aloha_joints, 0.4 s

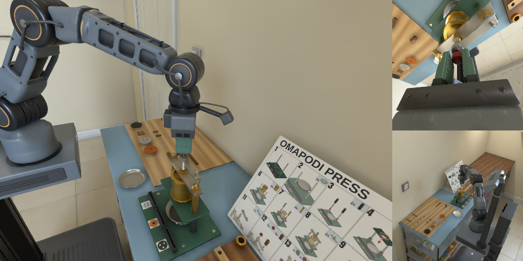R joints 44 33 75 0 71 -13, 446 -368 263, 0 0 -100, -50 -86 0, 19. Torso joints 539. Base. Camera 251 -761 557, 44 75 -49, 88 -48 5
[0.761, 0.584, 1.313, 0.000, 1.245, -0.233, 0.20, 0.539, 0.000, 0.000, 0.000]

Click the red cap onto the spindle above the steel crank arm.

[0.761, 0.594, 1.317, -0.001, 1.238, -0.232, 0.10, 0.539, 0.000, 0.000, 0.000]
